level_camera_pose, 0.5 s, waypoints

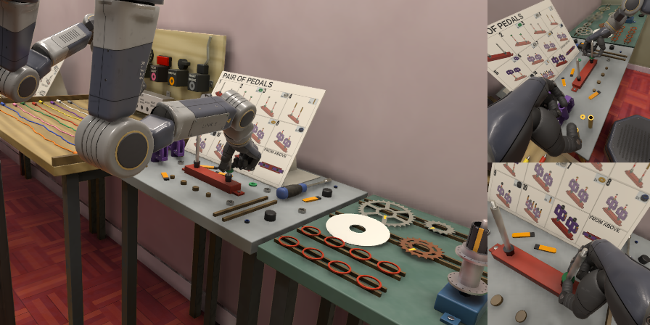R -8 340 993, -30 93 22, 60 0 80, 4, tips 18 34 106, 18 60 107, 6 44 75, -10 40 66, -22 39 60. L -323 202 1153, 4 88 -47, -100 0 -9, 18, tips 17 -24 106, 17 -70 108, 6 -43 75, -10 -40 66, -21 -39 60. Base. Camera 390, 3 30 95, 100 -9 0
R498585498470593522560500580004t500500500i500500500m500500500r500500500l500500500 L419550538504588453400500491018t500500500i500500500m500500500r500500500l500500500 B500500500

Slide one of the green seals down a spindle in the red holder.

R498588498470593522560500580006t499498502i499502502
